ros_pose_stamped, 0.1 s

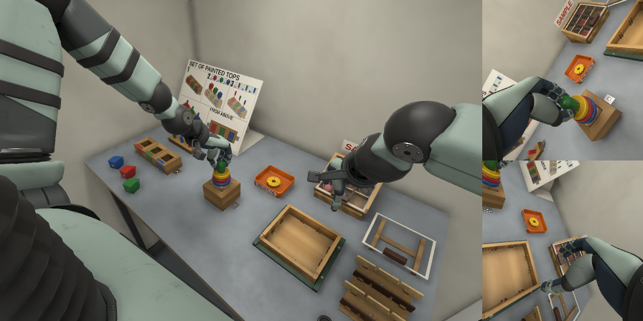R 484 -93 198, -1 0 -100, 92 39 -1, 64, tips 13 1 105, 20 77 105, 5 77 105, -8 34 55. L 480 216 140, -1 0 -100, -95 32 0, 17, tips 12 -25 104, 18 -56 105, 3 -52 104, -10 -49 102. Base. Camera 81 -111 577, 65 42 -63, 54 -84 0
right_pose: {position: {x: 0.4844, y: -0.0928, z: 0.1985}, orientation: {x: -0.553, y: -0.833, z: 0.003, w: 0.002}}
right_gripper: {position: 0.0641}
right_thumb: {thumb_x: 0.0128, thumb_y: 0.0006, thumb_z: 0.1046}
right_index: {index_x: 0.0202, index_y: 0.0774, index_z: 0.1054}
right_middle: {middle_x: 0.0049, middle_y: 0.0773, middle_z: 0.1054}
right_ring: {ring_x: -0.0081, ring_y: 0.0341, ring_z: 0.0550}
left_pose: {position: {x: 0.4804, y: 0.2161, z: 0.1403}, orientation: {x: 0.582, y: -0.813, z: 0.000, w: 0.004}}
left_gripper: {position: 0.0169}
left_thumb: {thumb_x: 0.0124, thumb_y: -0.0246, thumb_z: 0.1038}
left_index: {index_x: 0.0185, index_y: -0.0563, index_z: 0.1053}
left_middle: {middle_x: 0.0030, middle_y: -0.0519, middle_z: 0.1041}
left_ring: {ring_x: -0.0104, ring_y: -0.0491, ring_z: 0.1025}
base: {forward: 0.0000, left: 0.0000, turn_left: 0.000}

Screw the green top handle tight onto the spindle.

right_pose: {position: {x: 0.4844, y: -0.0925, z: 0.1985}, orientation: {x: -0.553, y: -0.833, z: 0.002, w: 0.003}}
right_gripper: {position: 0.0643}
right_thumb: {thumb_x: 0.0130, thumb_y: 0.0006, thumb_z: 0.1046}
right_index: {index_x: 0.0202, index_y: 0.0770, index_z: 0.1053}
right_middle: {middle_x: 0.0049, middle_y: 0.0775, middle_z: 0.1054}
right_ring: {ring_x: -0.0081, ring_y: 0.0340, ring_z: 0.0545}
left_pose: {position: {x: 0.4820, y: 0.2161, z: 0.1406}, orientation: {x: 0.390, y: -0.921, z: 0.002, w: 0.003}}
left_gripper: {position: 0.0022}
left_thumb: {thumb_x: 0.0144, thumb_y: -0.0421, thumb_z: 0.0975}
left_index: {index_x: 0.0173, index_y: -0.0413, index_z: 0.1004}
left_middle: {middle_x: 0.0033, middle_y: -0.0483, middle_z: 0.1027}
left_ring: {ring_x: -0.0104, ring_y: -0.0490, ring_z: 0.1025}
base: {forward: -0.0002, left: 0.0002, turn_left: 0.000}
